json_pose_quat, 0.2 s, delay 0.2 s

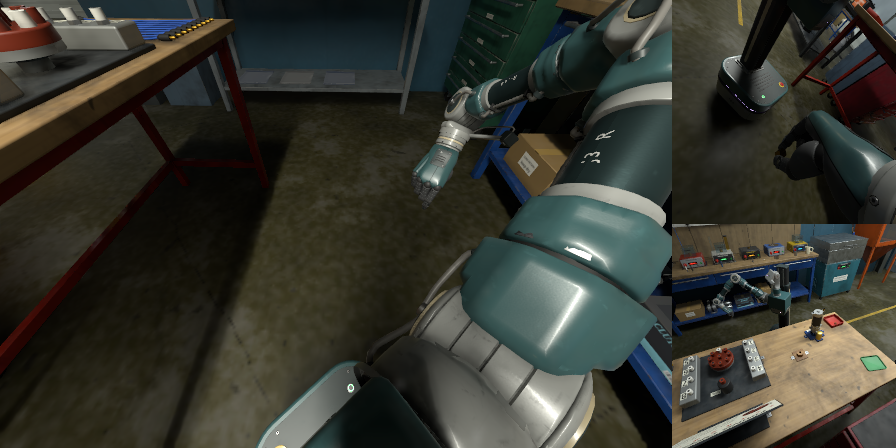R 295 -497 590, 0 0 -100, -25 97 0, 1, tips 15 37 124, 16 59 126, 7 45 63, -10 43 56, -22 42 51. Base. Head -38 50. Camera 112 -52 1004, 50 -39 -77, -62 -79 0
{"arm": {"position": [0.295, -0.497, 0.590], "rotation": [0.002, -0.126, 0.992, -0.001], "gripper": 0.001, "thumb": [0.015, 0.037, 0.124], "index": [0.016, 0.059, 0.126], "middle": [0.007, 0.045, 0.063], "ring": [-0.010, 0.043, 0.056], "little": [-0.022, 0.042, 0.051]}, "base": [0.000, 0.000, 0.000], "head": [-0.664, 0.874]}

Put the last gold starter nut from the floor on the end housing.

{"arm": {"position": [0.296, -0.496, 0.629], "gripper": 0.000, "thumb": [0.017, 0.049, 0.120], "index": [0.018, 0.047, 0.122], "little": [-0.021, 0.041, 0.051]}, "head": [-0.661, 0.873]}
